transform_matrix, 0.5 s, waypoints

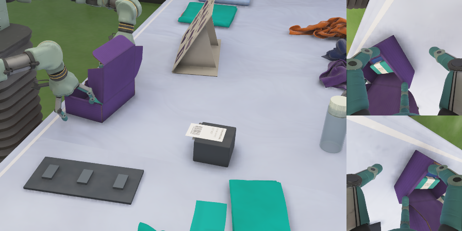R 493 -122 870, 6 40 -91, 15 90 41, 103, tips 0 -58 147, 52 33 145, -49 32 145. L 529 174 869, -5 -41 -91, 9 91 -42, 113, tips 0 65 147, 55 -32 146, -57 -32 146. Base. Camera 1204 -1348 1656, -24 82 -51, 95 30 3
right matrix: -0.988 0.146 0.057 0.493 0.157 0.902 0.403 -0.122 0.007 0.407 -0.913 0.870; gripper: 0.103; thumb: 0.000 -0.058 0.147; index: 0.052 0.033 0.145; middle: -0.049 0.032 0.145
left matrix: -0.995 0.088 -0.046 0.529 0.100 0.905 -0.413 0.174 0.005 -0.416 -0.909 0.869; gripper: 0.113; thumb: 0.000 0.065 0.147; index: 0.055 -0.032 0.146; middle: -0.057 -0.032 0.146
base: 0.000 0.000 0.000

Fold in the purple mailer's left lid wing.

right matrix: -0.987 0.152 0.044 0.493 0.158 0.915 0.371 -0.120 0.016 0.373 -0.928 0.852; gripper: 0.098; thumb: 0.000 -0.059 0.147; index: 0.049 0.023 0.148; middle: -0.052 0.026 0.148
left matrix: -0.979 0.193 -0.065 0.537 0.203 0.901 -0.384 0.186 -0.016 -0.389 -0.921 0.886; gripper: 0.102; thumb: 0.000 0.060 0.147; index: 0.050 -0.029 0.146; middle: -0.051 -0.030 0.146
